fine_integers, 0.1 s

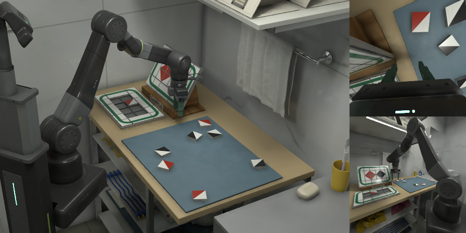R 543 -261 72, 0 1 -100, -77 -64 -1, 58. Base. Camera -1330 -1089 1215, 79 36 -50, 42 -91 2
54341,-26099,7195,-28350,13344,6,5825,0,0,0

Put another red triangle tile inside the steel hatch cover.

55677,-31053,6722,-28219,13825,-29,5825,-2,-1,0
